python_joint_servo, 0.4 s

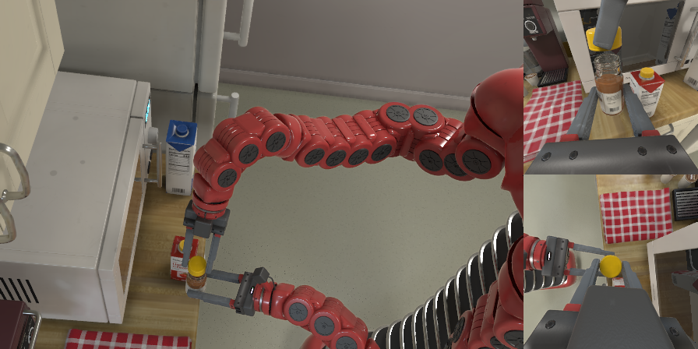R joints 36 28 -32 9 14 -36 -49, 660 42 224, 6 40 -92, 99 -16 0, 38. L joints -21 -1 22 32 3 -17 -138, 656 44 134, 94 -22 -26, -23 -97 0, 42. Torso joints 789. Camera 645 564 1280, -8 -58 -81, -99 -5 14
right.servo_j([0.636, 0.489, -0.551, 0.151, 0.251, -0.623, -0.853])
right.gripper.move(0.038)
left.servo_j([-0.364, -0.019, 0.379, 0.553, 0.057, -0.294, -2.403])
left.gripper.move(0.042)
torso.move(0.789)

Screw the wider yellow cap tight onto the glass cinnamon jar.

right.servo_j([0.642, 0.485, -0.555, 0.151, 0.248, -0.622, -0.861])
right.gripper.move(0.000)
left.servo_j([-0.367, -0.019, 0.377, 0.552, 0.053, -0.294, -2.402])
left.gripper.move(0.032)
